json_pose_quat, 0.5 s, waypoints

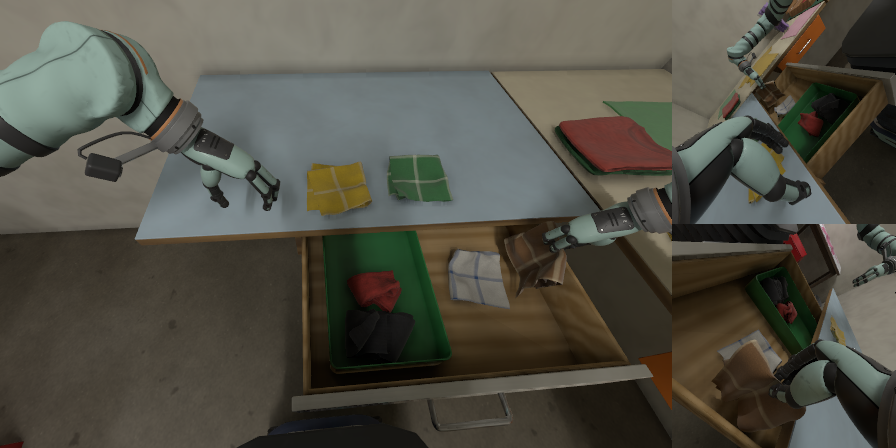R 445 -440 150, 21 -12 -97, 10 99 -11, 0, tips 14 34 104, 18 46 105, 3 47 105. L 498 96 249, 0 0 -100, 9 100 0, 51, tips 13 -8 104, 17 -71 105, 4 -71 105. Base. Head -5 38. Camera 226 -9 568, 57 -7 -82, -8 -100 2
{"right": {"position": [0.445, -0.440, 0.150], "rotation": [0.111, 0.042, 0.991, -0.058], "gripper": 0.000, "thumb": [0.014, 0.034, 0.104], "index": [0.018, 0.046, 0.105], "middle": [0.003, 0.047, 0.105]}, "left": {"position": [0.498, 0.096, 0.249], "rotation": [0.000, 0.046, 0.999, 0.002], "gripper": 0.051, "thumb": [0.013, -0.008, 0.104], "index": [0.017, -0.071, 0.105], "middle": [0.004, -0.071, 0.105]}, "base": [0.000, 0.000, 0.000], "head": [-0.087, 0.664]}

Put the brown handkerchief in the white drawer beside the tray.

{"right": {"position": [0.451, -0.336, 0.084], "rotation": [0.099, 0.018, 0.967, -0.236], "thumb": [0.015, 0.049, 0.098], "index": [0.017, 0.036, 0.101], "middle": [0.004, 0.041, 0.102]}, "left": {"position": [0.498, 0.097, 0.249], "thumb": [0.013, -0.007, 0.104]}}
